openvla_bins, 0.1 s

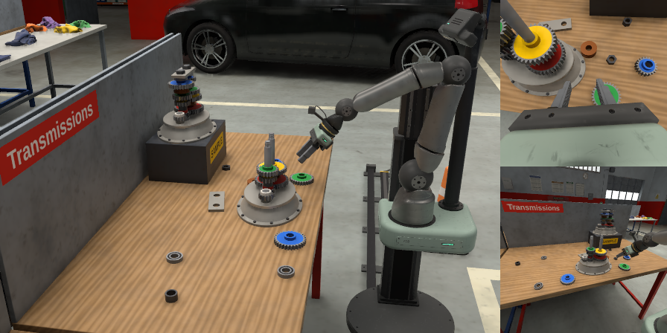R 177 -35 1972, -66 70 29, -1 -39 92, 48. Camera 863, -2 -92 -39

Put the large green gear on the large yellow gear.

133 130 144 128 125 126 111
